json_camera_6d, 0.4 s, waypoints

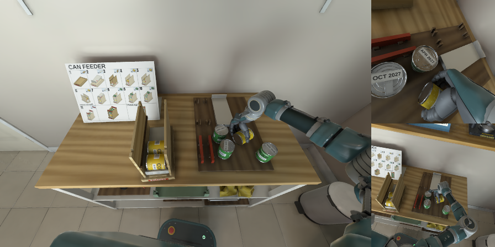R 265 63 683, 24 86 44, -45 -31 84, 74, tips 15 3 124, 21 91 126, 4 92 125, -12 91 122, -27 91 108. Base. Head 9 52. Camera 1444, 0 -62 -79
{"arm": {"position": [0.265, 0.063, 0.683], "rotation": [-0.862, 0.400, -0.311, -0.447, -0.309, 0.840], "gripper": 0.074, "thumb": [0.015, 0.003, 0.124], "index": [0.021, 0.091, 0.126], "middle": [0.004, 0.092, 0.125], "ring": [-0.012, 0.091, 0.122], "little": [-0.027, 0.091, 0.108]}, "base": [0.000, 0.000, 0.000], "head": [0.164, 0.903]}

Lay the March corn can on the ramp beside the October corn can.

{"arm": {"position": [0.265, 0.062, 0.683], "rotation": [-0.861, 0.401, -0.314, -0.449, -0.307, 0.839], "gripper": 0.067, "thumb": [0.015, 0.007, 0.124], "index": [0.021, 0.088, 0.126], "middle": [0.004, 0.088, 0.125], "ring": [-0.012, 0.087, 0.122], "little": [-0.027, 0.087, 0.109]}, "base": [0.000, 0.000, 0.000], "head": [0.164, 0.903]}
